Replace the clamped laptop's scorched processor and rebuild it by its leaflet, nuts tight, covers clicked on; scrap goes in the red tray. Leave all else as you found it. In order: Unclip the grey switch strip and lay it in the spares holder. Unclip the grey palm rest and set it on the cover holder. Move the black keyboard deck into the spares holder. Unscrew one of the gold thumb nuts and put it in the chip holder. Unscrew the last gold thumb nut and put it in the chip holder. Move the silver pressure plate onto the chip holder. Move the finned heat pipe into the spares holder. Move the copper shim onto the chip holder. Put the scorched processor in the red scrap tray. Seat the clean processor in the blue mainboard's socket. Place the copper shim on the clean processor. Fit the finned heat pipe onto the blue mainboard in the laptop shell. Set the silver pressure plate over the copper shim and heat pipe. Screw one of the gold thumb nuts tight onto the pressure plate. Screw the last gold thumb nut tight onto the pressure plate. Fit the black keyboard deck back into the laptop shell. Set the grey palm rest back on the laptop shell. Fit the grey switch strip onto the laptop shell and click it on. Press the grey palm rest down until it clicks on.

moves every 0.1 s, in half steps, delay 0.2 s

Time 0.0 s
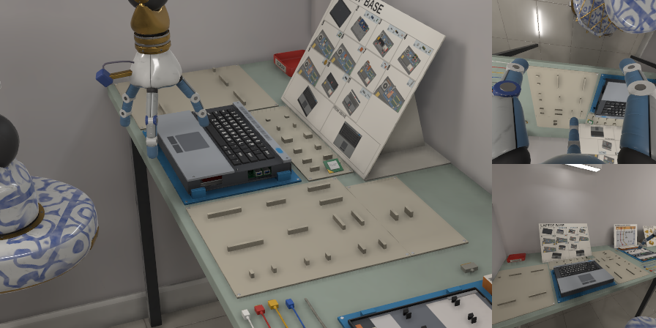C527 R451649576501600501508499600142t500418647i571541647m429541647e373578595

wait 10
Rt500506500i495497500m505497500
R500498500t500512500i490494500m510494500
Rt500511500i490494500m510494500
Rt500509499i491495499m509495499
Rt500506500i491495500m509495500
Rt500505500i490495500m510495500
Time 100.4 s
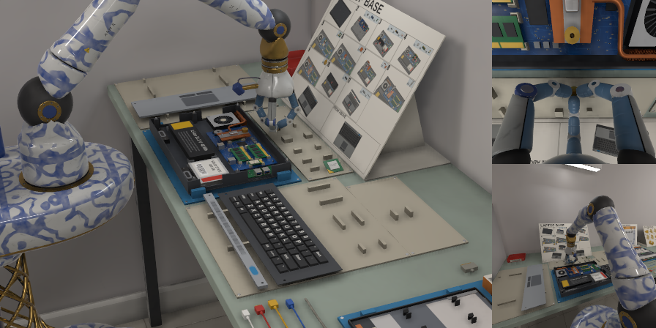C527 R505702688500600500519500598009t500488632i510507633m489506633e439601663

R500516500
R498508499
R500504500
hold
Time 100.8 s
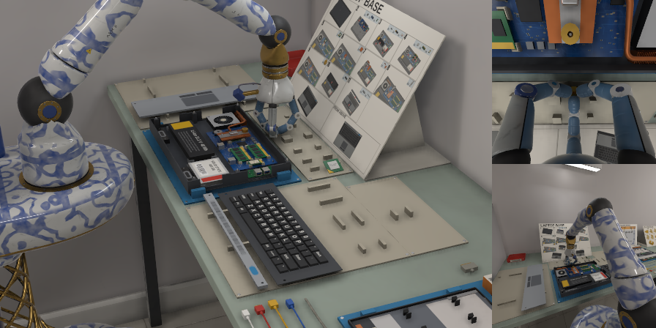C527 R505706689500600500519500598009t500488632i510507633m489506633e441603664

Rt500508494i489492491m510495493
Rt500507496i491493493m508496495
Rt500502499i497498498m503499499
Rt500499500i501500500m499500500
Rt500498500i501501500m499501500
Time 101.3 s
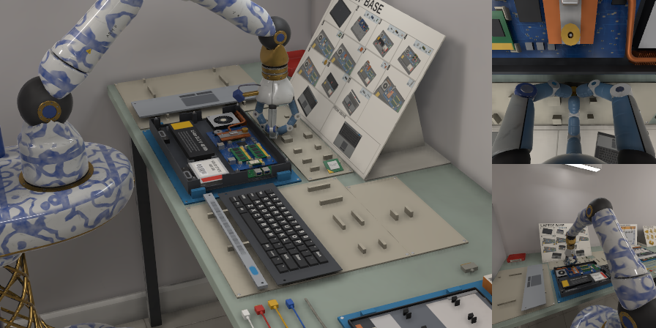C527 R505706689500600500519500598009t500488632i511507633m489506633e441603664

Rt500498500i502501500m498501500
Rt500497500i503502500m497502500
Rt500494500i506503500m494503500
Rt500489500i510505500m491505500
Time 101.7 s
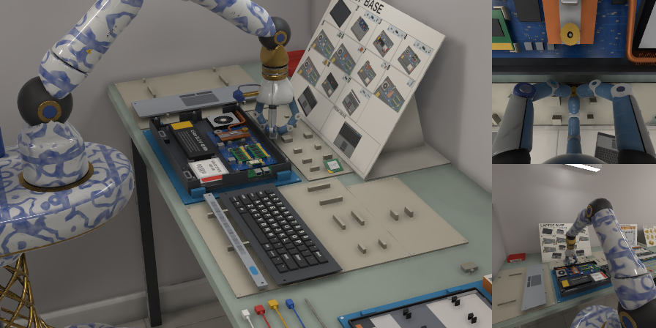C527 R505706689500600500519500598011t500486632i511507633m489507633e441603664

R500498500t500486501i513507500m487507500
Rm490506500
Rt500494500
hold
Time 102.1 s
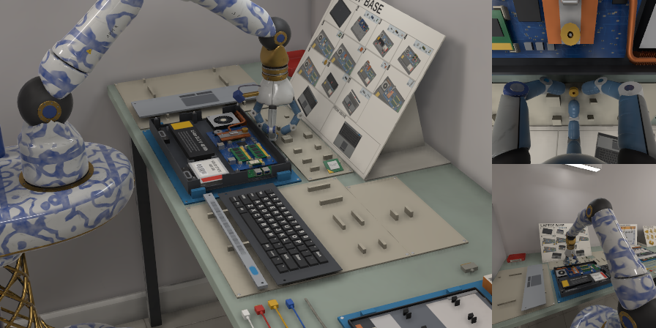C527 R505706689500600500519500598033t500475633i521512633m480512632e441603664

hold
hold
R500496500
R500480500
R500460500500504500500
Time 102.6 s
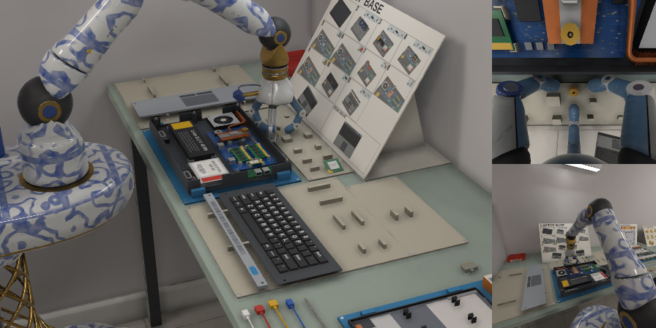C527 R505706689500600500519500598046t500469633i527515633m474515633e441603664

R496442498500522500500
R493438496498542499500
R489460495497564501500e473484513
R487486494499578502500e481492520
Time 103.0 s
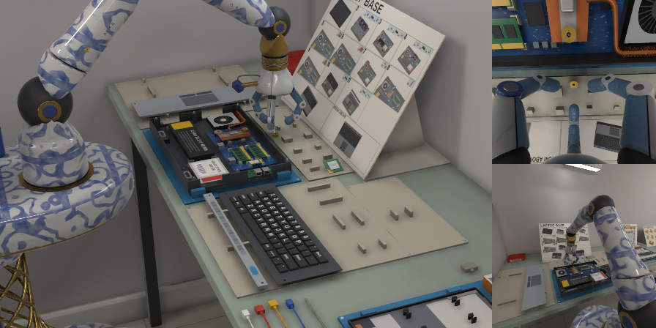C527 R505699689500600500526500597046t500469633i527515633m473515633e438600663

R487498496500584500500
R485500495500586500500
R487500494500586500500
R487500494500586500500
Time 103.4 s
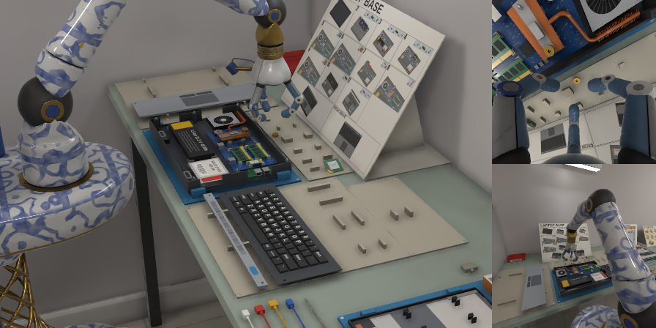C527 R503693688500600500566500575046t500469633i527515633m473515633e433597666

R485498495498586499500
R485500495497584501500
R487500496500584500500
R485500495500586500500
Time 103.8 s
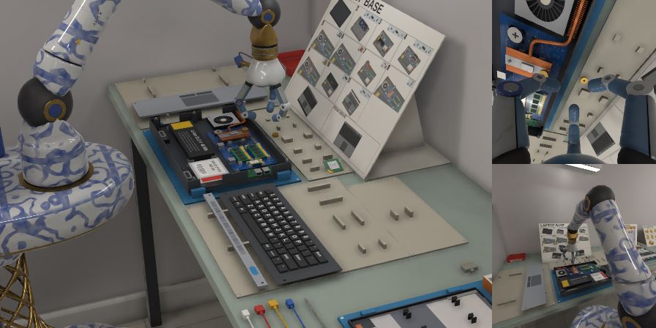C527 R499693686501600500599499512046t500469633i527515633m473515633e429596669

R485498495500586500500
R486500493500586500500
R487500494498586499500
R487498496498586499500
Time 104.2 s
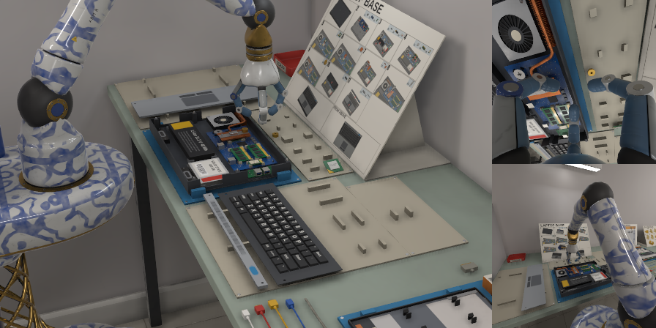C527 R496693685500600500586500450046t500469633i527515633m474515633e426595672

R485500495500584500500
R486500493500584500500
R486500493498584499500
R487498496498586499500
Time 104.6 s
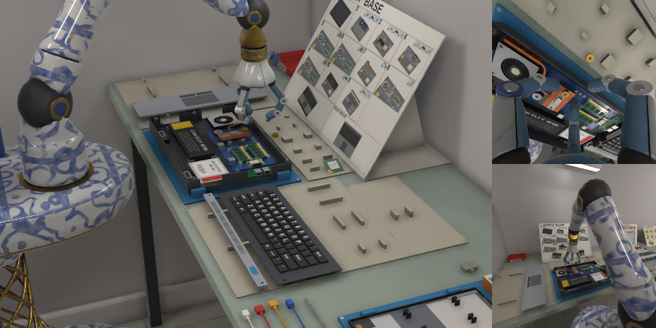C527 R494693684500600500546500411046t500469633i527515633m473515633e423594675

R487498496500586500500
R485500495500584500500e483504525
R486500493498584499500e482506527
R487500496498580499500
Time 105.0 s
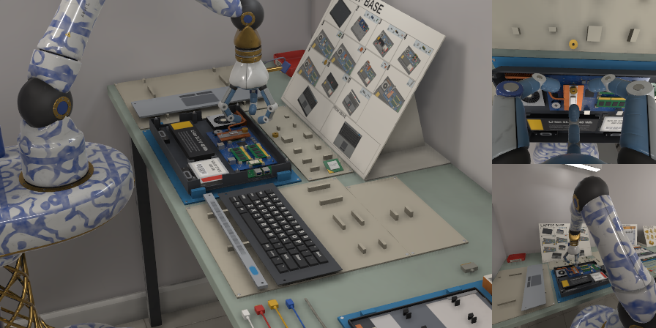C527 R490693683500600501476501403046t500469633i527515633m473515633e419594678

R489500495498566499500
R491502496500548500500
R496504498500528500500
R498508499
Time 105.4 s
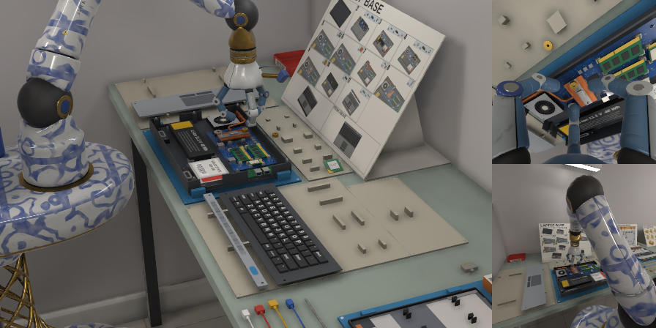C527 R488694682500600500427500432046t500469633i527515633m474515633e416595683

hold
hold
hold
hold
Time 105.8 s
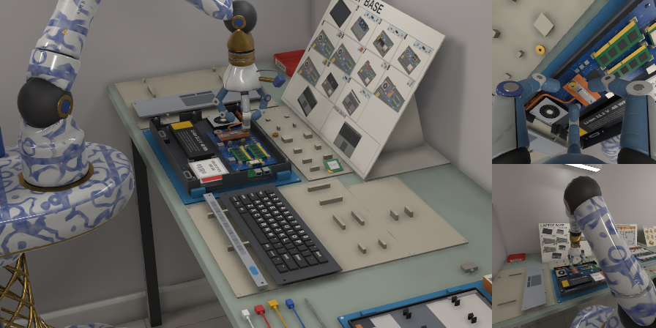C527 R487695682500600500419500442046t500469633i527515633m473515633e415595684

hold
R502510501t500504500i495497500m504497500
R503522504
R503524504i495497500m504498500
R500518500t500505500i495497500m504498500
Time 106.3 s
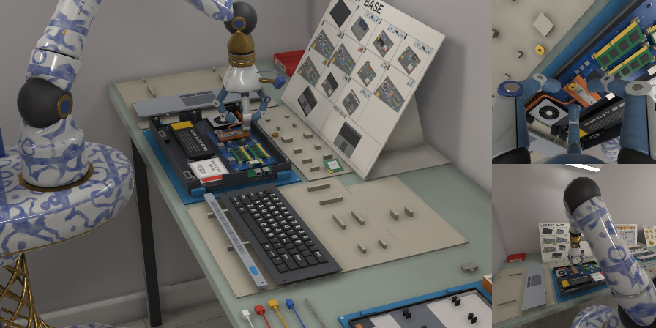C527 R487695682500600500419500441044t500470633i526515633m474515633e416596684

Rt500505500i495497500m504498500
R500502500t500504500i495497500m504498500
Rt500503500i495497499m504498500
Rt500503500i495497499m504498500
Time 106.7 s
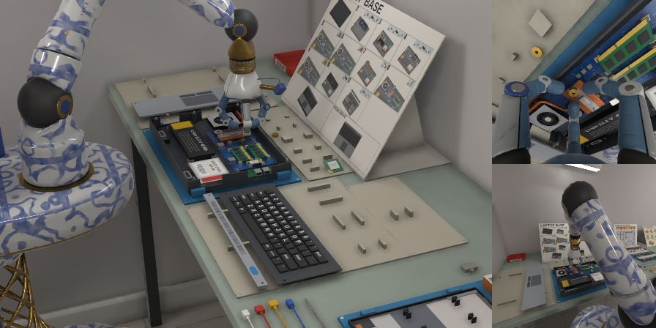C527 R487699682500600500419500441029t500477633i519511633m480512633e417597686

Rt500504500i495497500m504497500
Rt500504500i496498500m504497500
Rt500504500i496498500m504497500
Rt500504500i495497500m505498500
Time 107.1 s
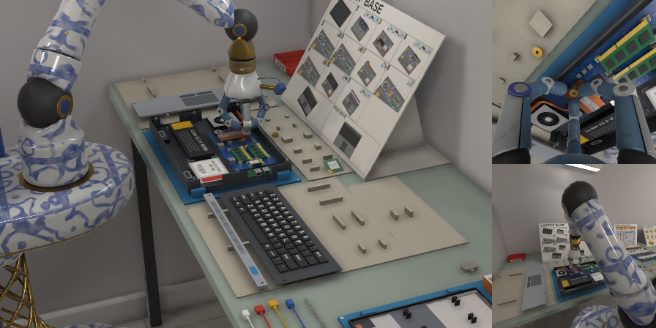C527 R487699682500600500419500441019t500481633i513507633m484509633e417597686

R500500500500498500500t500505500m505498500
R500500500500492500500t500505500i500500499m505498500
R502502501500476500500t500505500m500500499
R502502501499458502500t500500499i498499499m501499499
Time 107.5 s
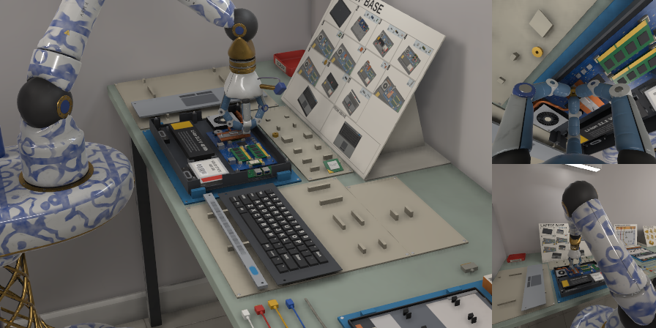C527 R487699682500600500420500440010t500486633i510506634m489506633e417597686

R500502500501428503500t500503498i493496497m506496496
R498502499502400501500t500502498
R500502500502386501500m507498496
R499502502501384503500t500504497i494495496m508498496
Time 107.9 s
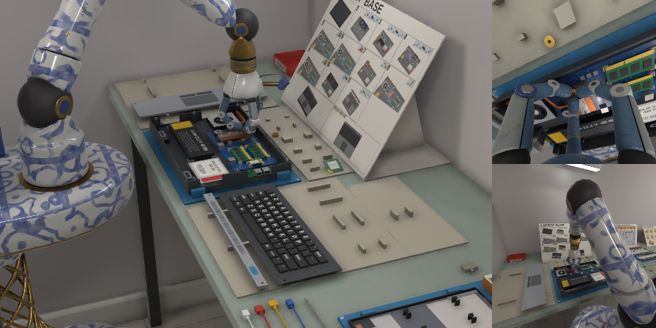C527 R488699682500600500451500413009t500487633i510507633m488505633e418596683

R499502502501384503500t500505497i493495495m509498495
R499502502502386501500
R499502502502386501500t500506496i492494494m510497494
R498502499502384501500i491493494m511497494
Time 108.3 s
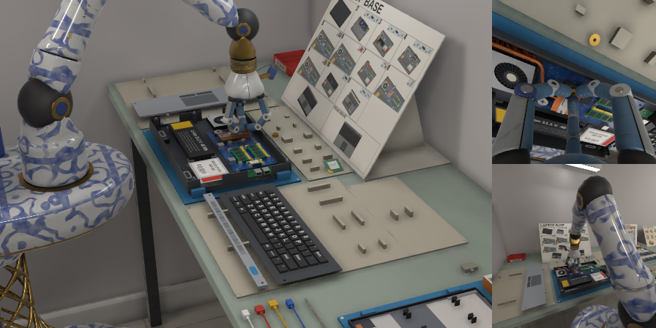C527 R488699682500600500534500406009t500487633i510506633m488505633e421593676

R498502499502384501500t500507495i491493493m512496492
R498502499501386503500i490493493
R500502500501386503500t500508494i489493491m513496491
R500502500502386501500i488492491m513495491e506498483
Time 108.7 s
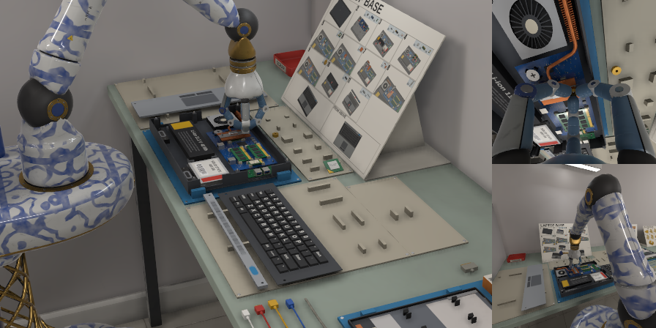C527 R488699682500600500593500464009t500487633i510506633m489505633e422591669

R498502499502384501500t500509493m514495490
R500502500500384500500t500510493i487492490m515495490
R500502500500386500500m515494489
R500502500500386500500t500510492i486491489
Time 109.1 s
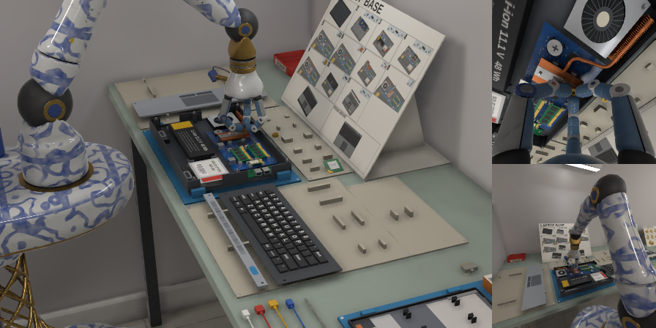C527 R487699682500600500588500547009t500487633i510506633m489505633e424591665

R501502498501386503500
R501502498501386503500
R501502498500386500500
R501502498501384498500
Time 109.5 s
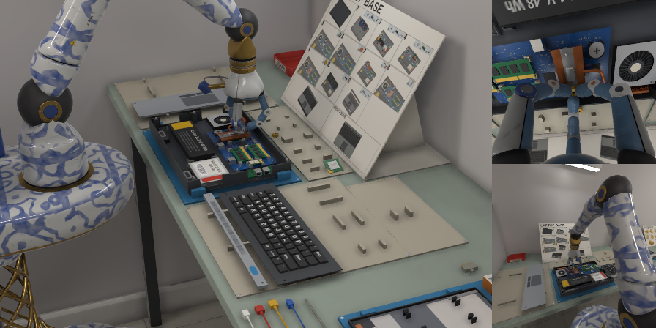C527 R487699682500600500523500597009t500487633i511506633m489506633e426590660

R501502498502384501500
R503502499502386501500
R503502499500386500500
R502502501501386498500e507502486
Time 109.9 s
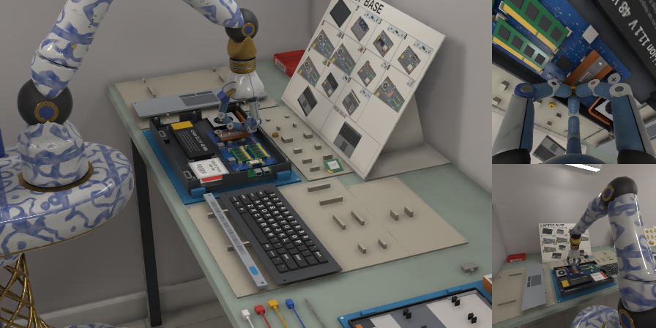C527 R487699682500600500442500581009t500487633i511505633m489506633e427590655

R502500501501386498500
R502500501501392498500
R504500502502432501500
R504500502502476501500
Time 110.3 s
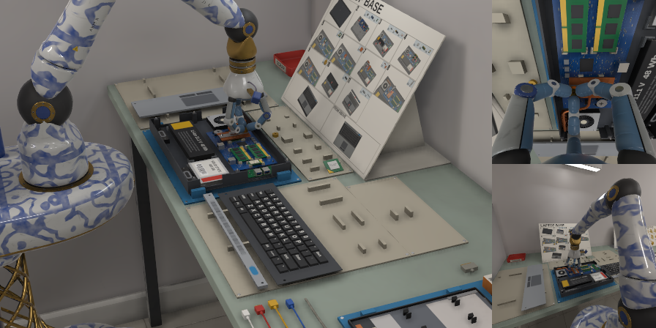C527 R487699682500600500401500510009t500487633i511505633m490506633e429591651

hold
hold
R502500501t500505496i492496495m508497495
R500498500501504498500t500500499i499500500m501500500
R500498500500518500500t500499500i501500500m499500500
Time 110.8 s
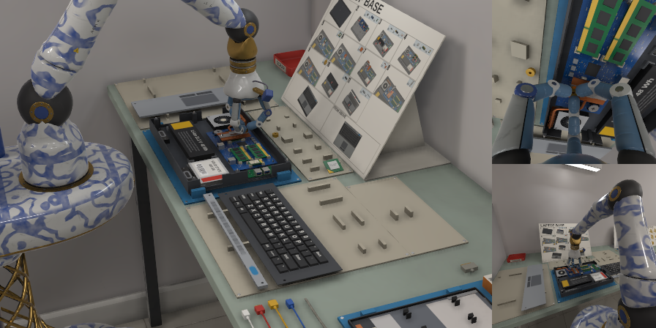C527 R487699681499600500401499490009t500487633i511505633m490506633e430591649

R500500500500536500500t500498500i502501500m498501500
R500500500500568500500t500497501i503502500m497501500
R500500500500600500500t500495500i505503500m495503500
R500500500497614501500i503503500
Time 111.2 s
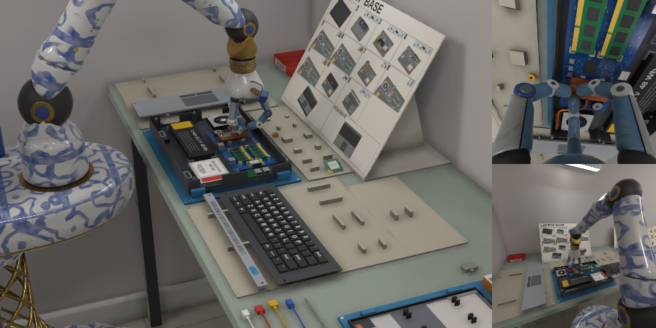C527 R487699682500600500400500509011t500486633i512506633m488507633e429591650

R500500500497616501500t500498500
R500500500500614500500
R500500500500614500500i500500499m500500499
R500500500499616502500
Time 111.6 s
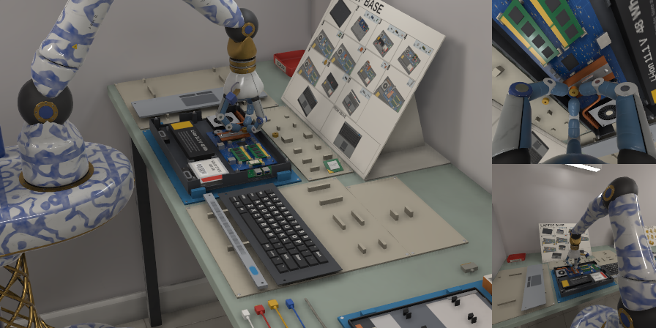C527 R487699682500600500440500580020t500482633i515509633m484509633e428590654

R500500500497616501500
R500500500498614499500
R500500500498616499500
R501500498500616500500
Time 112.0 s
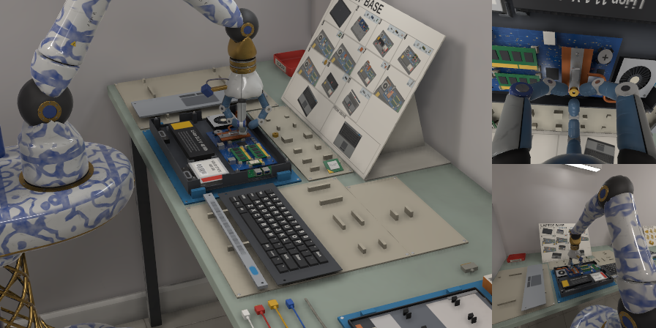C527 R487699682500600500512500599020t500482633i515509632m485509632e426590659

R500500500500614500500
R500500500498614499500
R500500500498616499500
R500500500500616500500
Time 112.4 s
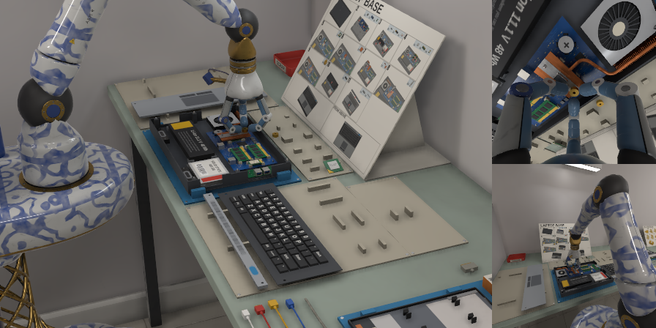C527 R487699682500600500588500547020t500482633i515509632m485509632e424591663

R500500500500614500500
R500500500498614499500
R500500500498616499500e488506532
R498500499498616499500
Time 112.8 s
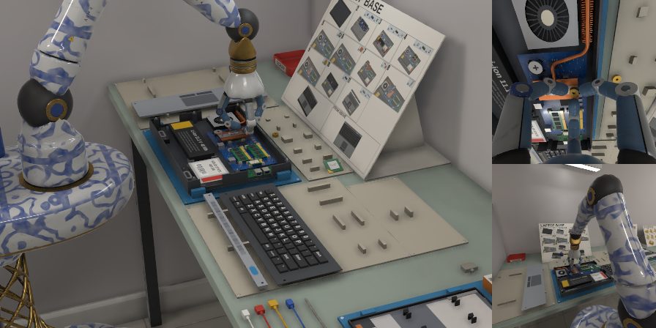C527 R487699682500600500593500463020t500482633i515509632m485509632e423591668

R500500500498614499500
R500500500499614497500
R500498500499616497500
R498500499498616499500
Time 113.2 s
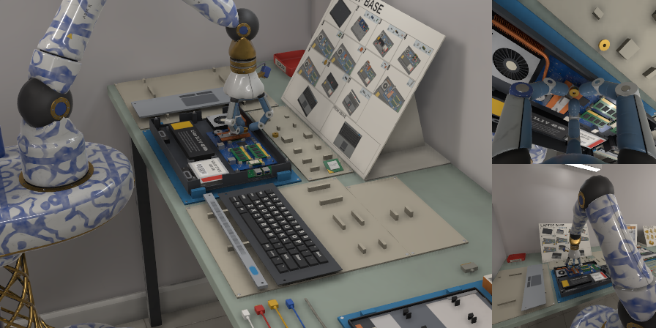C527 R487699682499600500532500405020t500482633i515509632m485509632e421593674

R501500498498614499500
R500500500499614497500
R500500500499606497500
R500500500500568500500
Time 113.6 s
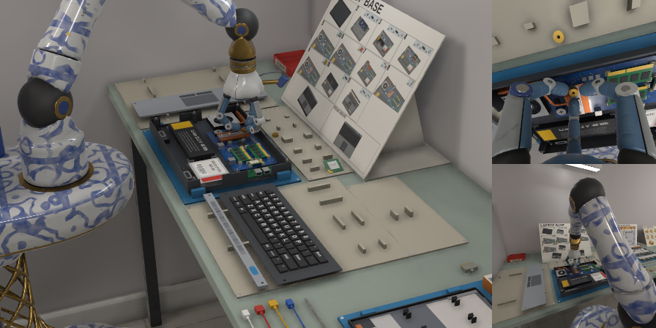C527 R487699682500600500449500414020t500482633i515509632m485509632e419595680

hold
hold
hold
Rt500503499i498499500m502499500
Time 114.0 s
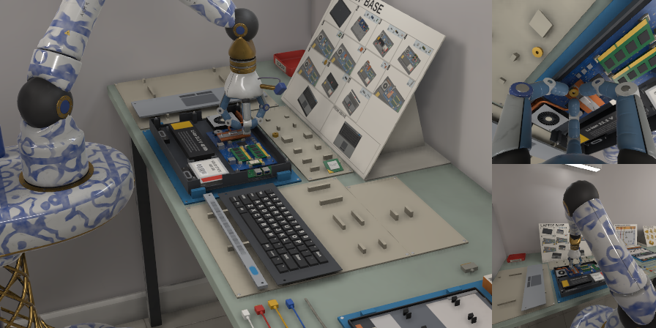C527 R487699682500600500419500442020t500482633i515509632m485509632e418597685

R500500500t500505499i496498500m504498500
R500500500500496500500t500505500
R500500500500490500500t500504500i496498500m504498500
R500500500500476500500t500504500i496498500m504498500
R500500500500458500500t500499500i496498500m504497500
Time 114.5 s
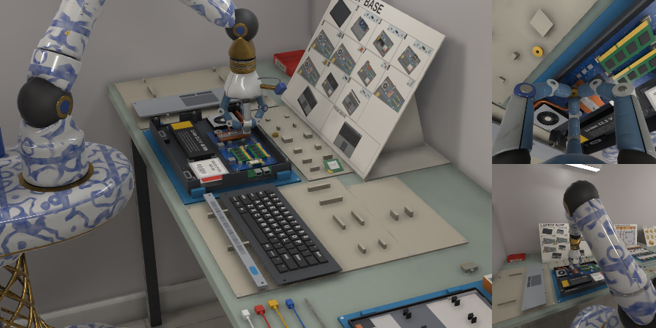C527 R487699682500600500420500440012t500487632i512507632m488507632e418597685

R500500500500428500500t500501499i498498498m503499498
R500502500502400501500t500503498i496497496m505498496
R500502500501388503500
R500502500500386500500
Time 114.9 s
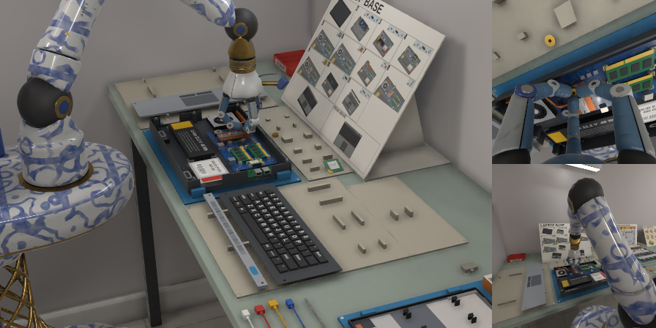C527 R487699682500600500452500413009t500487632i510507633m489506633e418595682

R500500500502386501500t500504498i495496496m505497497
R500500500501386503500i494496496m506497496
R500500500501386503500t500504497i493495495e508494479
R500500500502386501500t500505497m507496495
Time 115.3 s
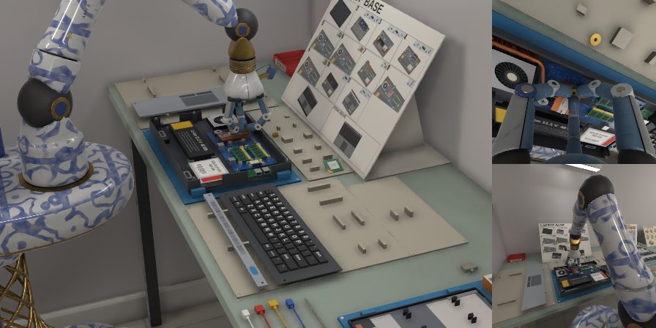C527 R487699682500600500534500406009t500488632i511507633m489506632e421593675

R500502500502386501500t500506496i492494494m508496494
R500500500502386501500
R500500500502386501500t500507496i491494493m509495494
R500500500500386500500t500507495i490493492m510494493
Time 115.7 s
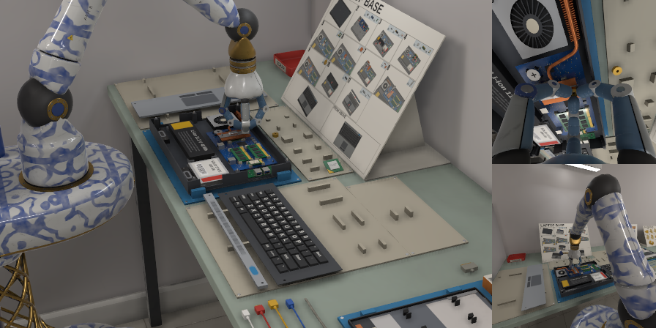C527 R487699682500600500593500464009t500488632i510507633m489506632e422591670

R500500500500386500500
R500500500502386501500t500508494i489492491m511494491
R500500500502386501500
R500500500502386501500t500509494i487492490m512493491
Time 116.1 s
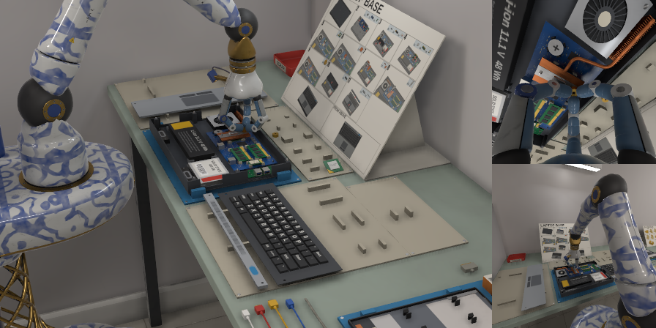C527 R487699682500600500588500547009t500488632i510507632m489506632e424591664

R500500500500386500500
R500500500500386500500
R500500500500386500500e505500485
R500500500502386501500
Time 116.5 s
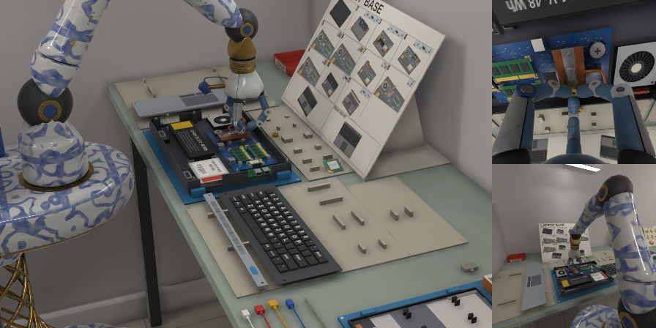C527 R487699682500600500522500597009t500488632i510507633m489506632e426590659

R500500500502386501500
R500500500500386500500
R500500500501386498500
R500500500503386499500
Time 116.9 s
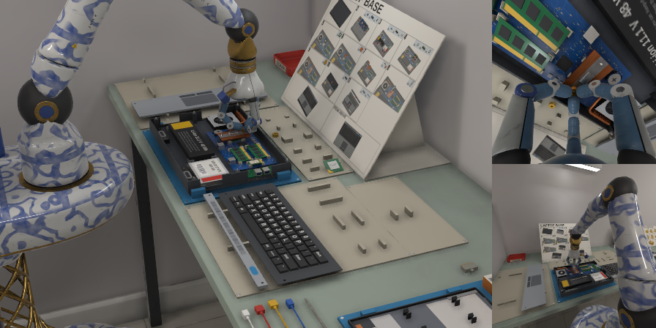C527 R487699682500600500450500587009t500488632i510507633m489506632e427590655

R500500500502386501500
R500500500500394500500
R500500500501434498500
R500500500501476498500
